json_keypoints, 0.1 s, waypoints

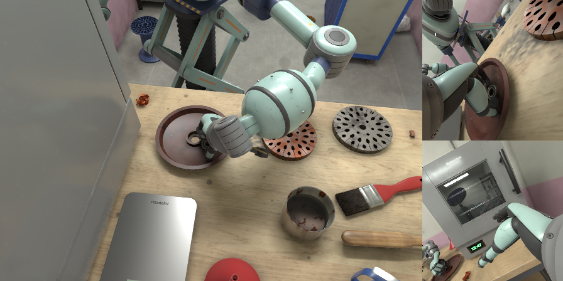R 447 -86 224, 5 93 -36, 96 5 27, 96, tips 15 -12 123, 21 106 124, 4 106 125, -13 107 122. L 402 447 6, 26 -26 -93, 71 70 1, 17, tips 17 -24 107, 17 -69 107, 6 -44 67, -10 -40 59. Camera 685 761 650, -39 -41 -83, -70 72 -2
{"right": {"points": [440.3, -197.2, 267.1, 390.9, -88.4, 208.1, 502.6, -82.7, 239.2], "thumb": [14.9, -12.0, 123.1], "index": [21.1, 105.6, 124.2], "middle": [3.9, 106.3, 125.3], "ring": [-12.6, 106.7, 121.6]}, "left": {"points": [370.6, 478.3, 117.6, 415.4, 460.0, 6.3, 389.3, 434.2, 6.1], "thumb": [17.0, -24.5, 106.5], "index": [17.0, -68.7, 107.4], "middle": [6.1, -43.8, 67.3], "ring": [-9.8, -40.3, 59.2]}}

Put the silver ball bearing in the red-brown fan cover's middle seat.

{"right": {"points": [440.4, -197.5, 267.7, 391.1, -88.7, 208.7, 502.7, -83.0, 239.8]}, "left": {"points": [370.8, 476.6, 124.2, 410.5, 453.2, 12.8, 394.6, 437.5, 12.7], "thumb": [17.9, -37.1, 101.8], "index": [19.4, -54.4, 101.1], "middle": [6.1, -43.8, 64.8], "ring": [-9.8, -41.3, 56.7]}}
